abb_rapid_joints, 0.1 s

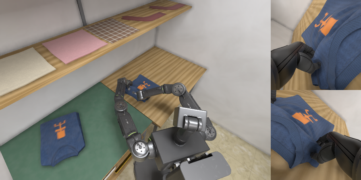R joints 113 -7 -127 79 89 -80 137, 562 15 799, 11 3 -99, 59 -81 4, 11, tips 14 31 103, 18 55 105, 4 55 104, -11 53 103, -23 51 92. L joints 88 14 -93 33 112 -50 -46, 733 116 799, 15 5 -99, -58 81 -4, 9, tips 13 -33 102, 17 -55 105, 3 -54 105, -10 -52 103, -23 -51 92. Torso joints 542. Base. Camera -127 310 1766, 63 -19 -75, -26 -96 2
T_ROB_R: MoveAbsJ [113.1,-6.8,-127.3,78.9,89.0,-80.3,136.7], vmax, fine, tool0;
T_ROB_R: g_MoveTo 10.9;
T_ROB_R: Set_thumb [14.1,31.5,102.8];
T_ROB_R: Set_index [18.3,55.3,105.1];
T_ROB_R: Set_middle [3.5,54.6,104.4];
T_ROB_R: Set_ring [-11.0,53.1,102.5];
T_ROB_R: Set_little [-23.1,51.2,91.6];
T_ROB_L: MoveAbsJ [87.8,14.5,-92.9,33.3,112.3,-50.4,-46.2], vmax, fine, tool0;
T_ROB_L: g_MoveTo 9.0;
T_ROB_L: Set_thumb [12.8,-33.2,102.2];
T_ROB_L: Set_index [17.4,-55.4,105.2];
T_ROB_L: Set_middle [3.0,-54.1,104.5];
T_ROB_L: Set_ring [-10.4,-52.2,102.7];
T_ROB_L: Set_little [-23.2,-51.3,91.9];
Set_torso [542.4];
Set_base [0.0,0.0,0.0];

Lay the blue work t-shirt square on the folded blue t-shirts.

T_ROB_R: MoveAbsJ [112.9,-6.8,-127.4,78.6,89.0,-80.1,136.6], vmax, fine, tool0;
T_ROB_R: g_MoveTo 0.0;
T_ROB_R: Set_thumb [15.1,51.6,93.6];
T_ROB_R: Set_index [17.5,41.6,100.8];
T_ROB_R: Set_middle [4.1,47.8,102.4];
T_ROB_R: Set_ring [-10.6,48.6,101.2];
T_ROB_R: Set_little [-23.0,52.0,91.6];
T_ROB_L: MoveAbsJ [87.6,14.1,-92.8,32.4,112.4,-50.7,-46.7], vmax, fine, tool0;
T_ROB_L: g_MoveTo 0.0;
T_ROB_L: Set_thumb [14.9,-51.4,94.0];
T_ROB_L: Set_index [16.7,-40.9,100.9];
T_ROB_L: Set_middle [3.3,-47.9,102.2];
T_ROB_L: Set_ring [-10.5,-49.2,101.8];
T_ROB_L: Set_little [-22.6,-50.8,91.9];
